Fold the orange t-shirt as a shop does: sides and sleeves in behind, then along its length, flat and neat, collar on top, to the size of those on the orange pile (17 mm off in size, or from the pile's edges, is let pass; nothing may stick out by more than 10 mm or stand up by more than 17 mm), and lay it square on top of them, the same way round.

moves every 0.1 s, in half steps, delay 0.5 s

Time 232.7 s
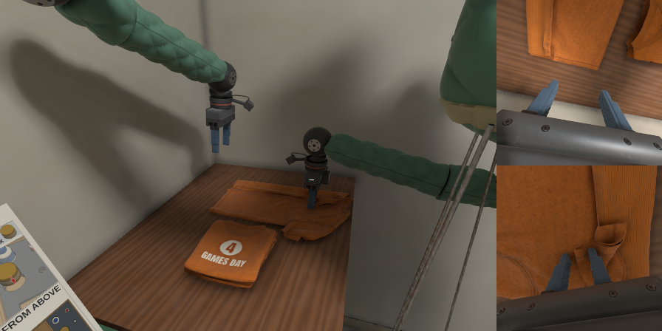C522 R551627460497600502535500594030e664590401 L479579471492600503465500407066e434472364

R502498503500500500495
R505498504
R504498502498500501495
R502498503
R502500503500500500497
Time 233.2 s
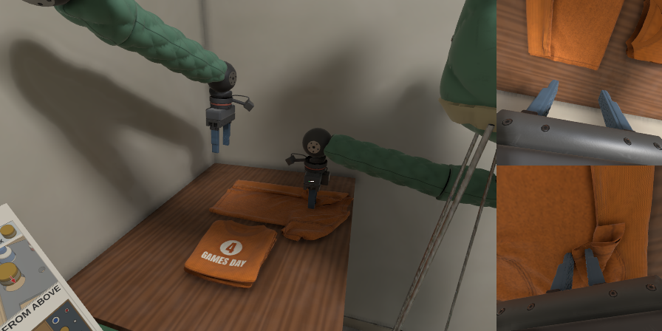C522 R551627460498600505535496593020e664590401 L479579471492600503464500407066e434472364

R504500502
R504498502500500500495
R502498503
R502500503
hold
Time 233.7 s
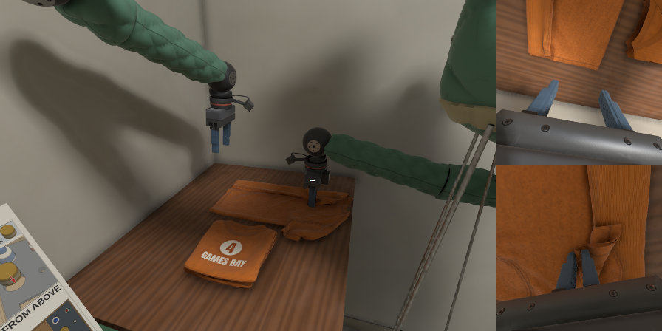C522 R551627462498600504535497593005e664589402 L479579471492600503465500407066e434472364

hold
hold
hold
hold
hold
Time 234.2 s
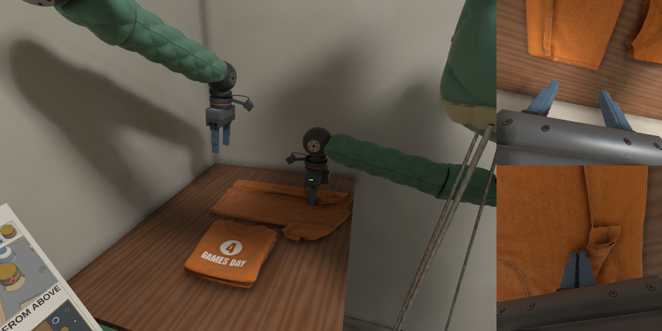C522 R551627462498600504535497593002e664589403 L479579471492600503465500407066e434472364

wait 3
R502492499504494499500
R503484498506488498500
R503480498507486495500
R503480498507486495500
R503480498506486498500
R504482495505486497500
R504482495507486495500
R502482496507486495500
R501488494506484498500
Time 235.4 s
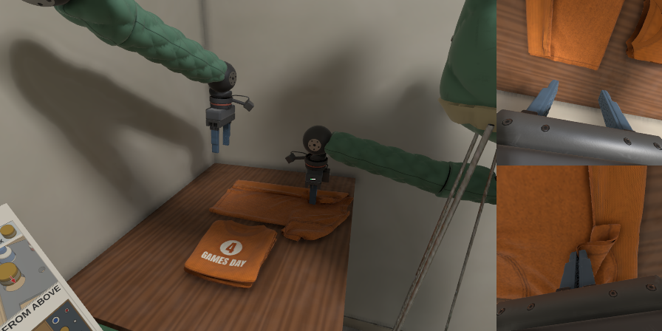C522 R552625462500600508529493596002e666589405 L479579471492600503464500407066e434472364

R502494492507482500500
R502498489508480502500
R501498487508480502500
R499498488508480502500
R500500490507480500500
